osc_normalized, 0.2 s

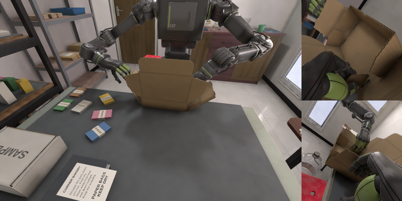R 458 -252 94, 4 41 -91, 5 91 41, 56, tips 15 11 124, 21 82 125, 4 82 125, -13 83 122, -28 85 109. L 518 74 57, 25 -2 -97, 5 100 -1, 0, tips 16 -39 124, 23 -52 125, 4 -50 124, -12 -50 121, -28 -49 110. Base. Camera 1048 18 437, -78 -17 -61, -21 98 -1

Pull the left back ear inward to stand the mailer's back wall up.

[0.000, 0.000, 0.000, 0.000, 0.000, 0.000, -0.17, 0.000, 0.000, 0.000, 0.000, 0.000, 0.000, 0.000, 0.000, 0.000, 0.000, 0.000, 0.000, 0.000, 0.000, 0.000, -0.026, 0.005, -0.024, 0.001, -0.070, 0.000, 1.00, 0.000, 0.000, 0.000, 0.000, 0.000, 0.000, 0.000, 0.000, 0.000, 0.000, 0.000, 0.000, 0.000, 0.000, 0.000, 0.000, 0.000, 0.000]
